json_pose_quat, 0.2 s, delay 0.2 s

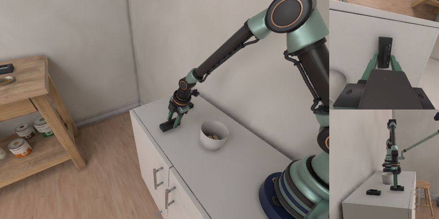R 467 118 36, 25 6 -97, 97 -1 25, 37. Camera 53 415 518, 66 -41 -63, -52 -85 0
{"arm": {"position": [0.467, 0.118, 0.036], "rotation": [0.067, 0.701, 0.702, 0.111], "gripper": 0.037}}

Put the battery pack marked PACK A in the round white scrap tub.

{"arm": {"position": [0.442, 0.105, 0.099], "rotation": [0.021, 0.794, 0.605, 0.050], "gripper": 0.028}}
